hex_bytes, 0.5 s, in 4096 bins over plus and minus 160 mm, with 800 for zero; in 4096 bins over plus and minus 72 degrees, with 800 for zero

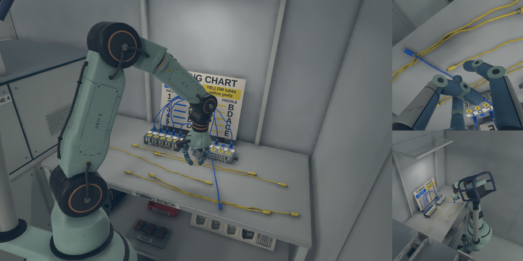R 25 592 793, -5 100 -3, -17 2 99, 28, tips 0 28 102, 17 10 146, -16 9 146. Base. Camera 712, 2 49 87, 100 -4 0

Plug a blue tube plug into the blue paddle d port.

4A95BD9C1C8E7F6895CD9800800800800800800800800800800800800
